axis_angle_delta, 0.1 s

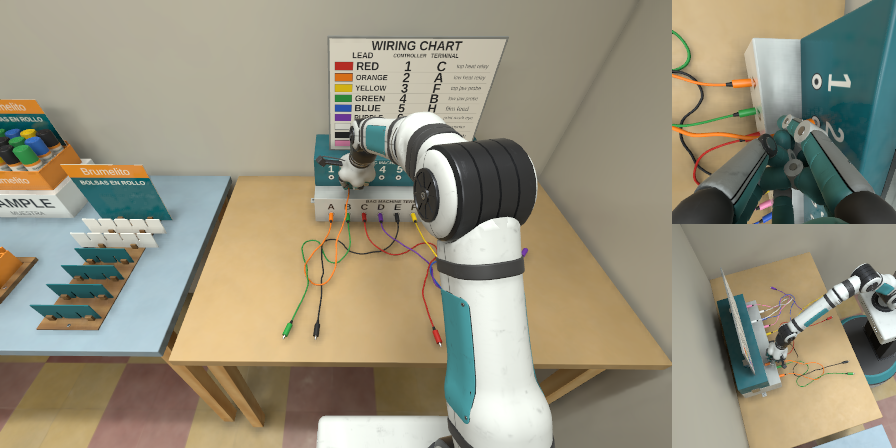R 762 142 977, 41 11 -91, 51 -85 13, 9, tips 0 24 107, 8 -11 150, 0 1 143, 5 -10 126, 23 9 80. Base. Head 0 45. Camera 23 187 1557, 71 0 -71, 0 -100 0

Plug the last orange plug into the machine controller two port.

position: 0.4 0.0 0.1; rotation: 0.17 -0.75 -0.64 0.1; gripper: 2.1; thumb: 0.0 0.4 -0.7; index: -0.3 1.0 -0.2; middle: 0.7 -0.4 0.0; ring: 0.7 -0.7 -1.2; little: -0.3 -0.2 1.3
base: 0.0 0.0 0.0
